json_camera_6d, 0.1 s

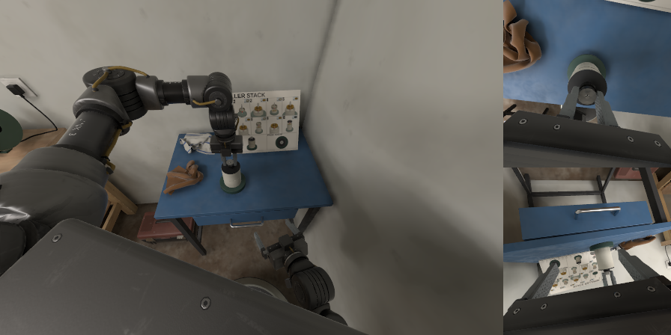R 73 215 584, -34 -32 88, -92 29 -25, 110. L -86 -21 678, 1 64 77, 100 -1 -1, 31. Base. Head 18 50. Camera 1455, 0 -64 -77
{"right": {"position": [0.073, 0.215, 0.584], "rotation": [0.176, 0.901, 0.398, -0.925, 0.290, -0.247], "gripper": 0.110}, "left": {"position": [-0.086, -0.021, 0.678], "rotation": [-0.002, -0.767, 0.642, 1.000, -0.010, -0.008], "gripper": 0.031}, "base": [0.000, 0.000, 0.000], "head": [0.313, 0.874]}

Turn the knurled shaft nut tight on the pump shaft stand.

{"right": {"position": [0.073, 0.215, 0.584], "rotation": [0.175, 0.901, 0.398, -0.925, 0.289, -0.248], "gripper": 0.110}, "left": {"position": [-0.086, -0.022, 0.678], "rotation": [0.364, -0.714, 0.598, 0.931, 0.271, -0.243], "gripper": 0.027}, "base": [0.000, 0.000, 0.000], "head": [0.314, 0.873]}
